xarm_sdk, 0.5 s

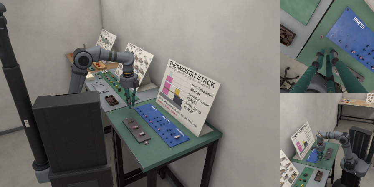R 270 -280 58, 0 -3 -100, 12 -99 3, 19. Base. Camera -784 -145 713, 86 -16 -48, -19 -98 -1
arm.set_servo_cartesian([269.5, -279.5, 57.5, 178.4, 0.1, 6.9])
arm.set_gripper_position(127)
base.move(0.0, 0.0, 0.0)

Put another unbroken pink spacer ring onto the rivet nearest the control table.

arm.set_servo_cartesian([312.5, -293.4, 37.9, 180.2, 0.3, 23.2])
